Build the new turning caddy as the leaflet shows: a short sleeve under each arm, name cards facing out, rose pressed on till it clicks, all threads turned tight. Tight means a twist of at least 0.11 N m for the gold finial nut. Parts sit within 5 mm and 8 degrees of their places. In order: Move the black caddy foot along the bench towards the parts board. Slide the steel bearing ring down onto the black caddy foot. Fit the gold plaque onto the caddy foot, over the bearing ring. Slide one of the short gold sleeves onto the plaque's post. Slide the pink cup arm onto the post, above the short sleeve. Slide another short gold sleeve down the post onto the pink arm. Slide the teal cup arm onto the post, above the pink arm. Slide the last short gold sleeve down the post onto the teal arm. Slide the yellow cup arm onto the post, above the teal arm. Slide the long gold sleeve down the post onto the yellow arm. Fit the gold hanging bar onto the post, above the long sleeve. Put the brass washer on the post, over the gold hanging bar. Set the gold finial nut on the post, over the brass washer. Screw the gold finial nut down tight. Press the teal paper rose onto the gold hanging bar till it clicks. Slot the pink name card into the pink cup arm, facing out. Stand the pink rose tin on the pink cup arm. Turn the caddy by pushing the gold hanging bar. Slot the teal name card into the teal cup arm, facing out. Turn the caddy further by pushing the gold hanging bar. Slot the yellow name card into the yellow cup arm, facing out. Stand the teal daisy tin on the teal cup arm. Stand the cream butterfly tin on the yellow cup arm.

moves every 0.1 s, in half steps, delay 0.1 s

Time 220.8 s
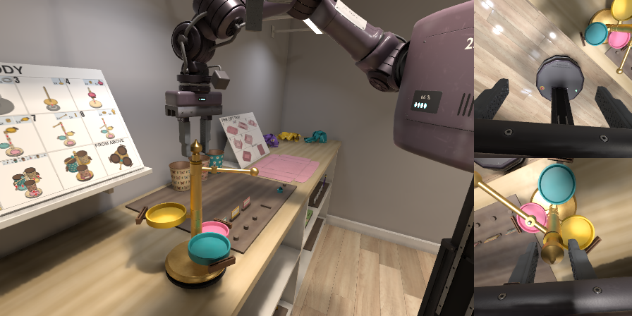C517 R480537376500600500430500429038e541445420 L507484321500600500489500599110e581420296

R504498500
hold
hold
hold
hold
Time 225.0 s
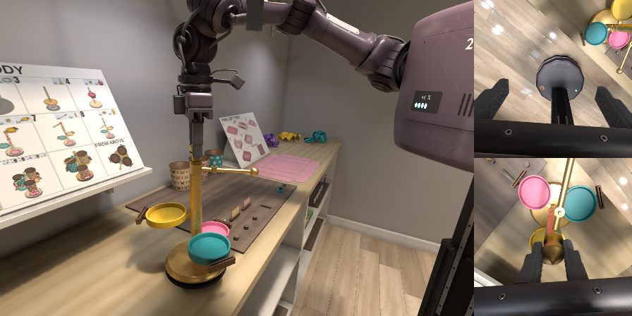C517 R480538376500600500530500405025e536454425 L507484321500600500489500599110e581420296

R503504501500518500500
R503504501500516500500
R503498501500496500500
hold
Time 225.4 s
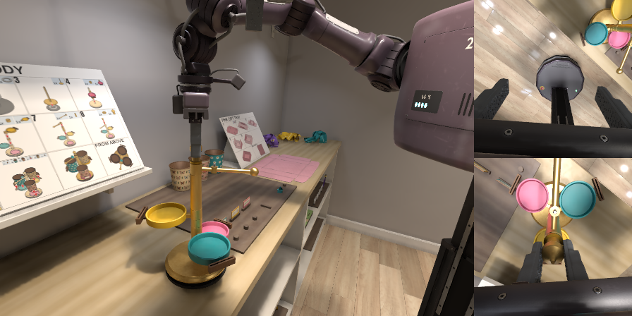C517 R480538376500600500517500401025e536454425 L507484321500600500489500599110e581420296

hold
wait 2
R503498501500500500513
hold
hold
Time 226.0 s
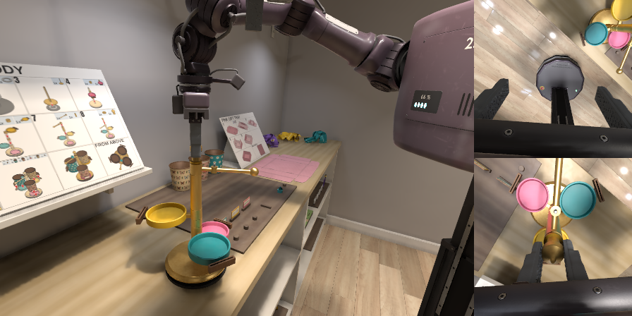C517 R480538376500600500520500402025e536454425 L507484321500600500489500599110e581420296

hold
hold
R504500500
R504500500500492500500
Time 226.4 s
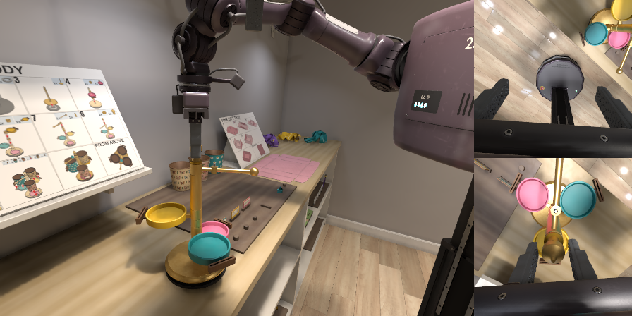C517 R480538376500600500520500402038e536454425 L507484321500600500489500599110e581420296

R504498500500478500500
R504496500500458500500
R504496500500432500500
R503498501501416502500e507482484
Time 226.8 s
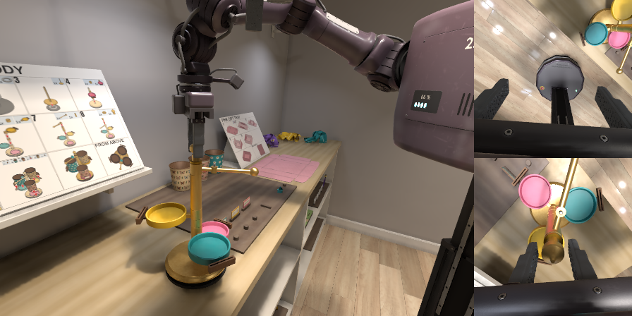C517 R480537376500600500544500410038e536453425 L507484321500600500489500599110e581420296

R503498501500412500500
R503498501500410500500
R503498501500410500500
R503498501500428500500e501498490
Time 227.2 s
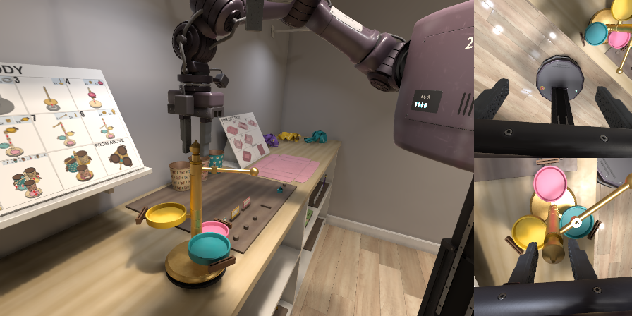C517 R480537376500600500591500459038e538449423 L507484321500600500489500599110e581420296

R503498501500466500500
R503500501500492500500
hold
hold
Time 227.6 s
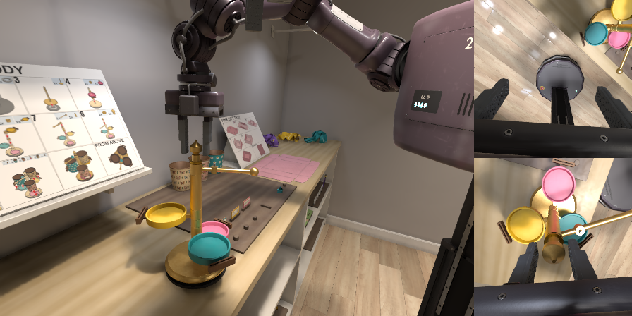C517 R480537376500600500598500482038e539448422 L507484321500600500489500599110e581420296

hold
hold
R504498500
hold
hold
R503500501498500501462
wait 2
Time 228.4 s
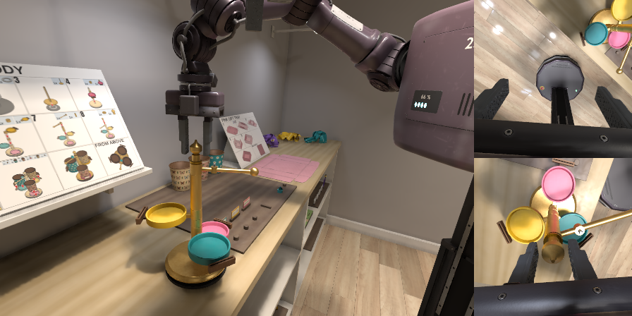C517 R480537376500600500598500482038e539448423 L507484321500600500489500599110e581420296

hold
R504498500
hold
R503498501500502500500
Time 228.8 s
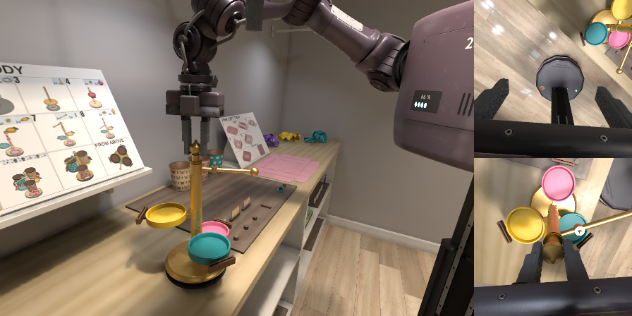C517 R480537376500600499598500482025e539448423 L507484321500600500489500599110e581420296

R503502501500514500500
R503506501502528499500
R503498501500494500500
hold
